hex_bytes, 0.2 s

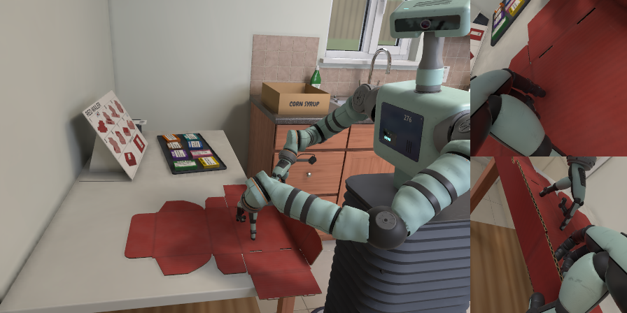R 168 525 1029, -11 99 -13, -61 -17 -77, 29, tips 13 11 90, 13 68 91, 5 36 63. L 54 549 843, -1 100 0, 41 1 -91, 64, tips 12 13 102, 12 -89 104, 5 -36 62. Base. Camera 1359, 2 36 93, 100 -5 0

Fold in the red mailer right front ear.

72D9657AB84482D73CA5F8008008008008008008008008008057FF7FD800800800659800800800800800800800800800800800800
